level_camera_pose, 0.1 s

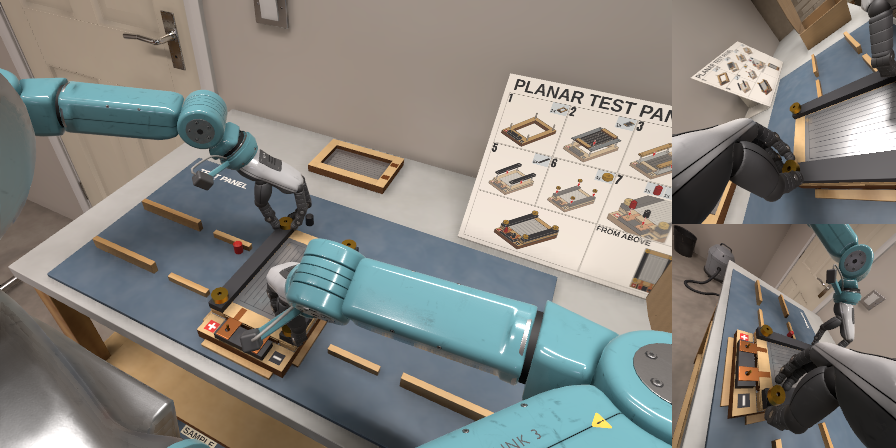R -61 546 396, 0 100 0, -39 0 92, 33, tips 15 23 124, 24 70 125, 7 71 125. L -90 547 619, 1 100 0, -100 1 -9, 13, tips 21 -33 124, 25 -64 125, 5 -59 124. Base. Camera 614, 0 67 74, 100 0 0
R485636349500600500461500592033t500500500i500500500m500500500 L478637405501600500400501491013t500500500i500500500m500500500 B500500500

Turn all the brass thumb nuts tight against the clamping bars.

R485636349500600500462500592024t501506501i500494501m500493500 L478636404501600500400501492000t497488496i498507498m501504498
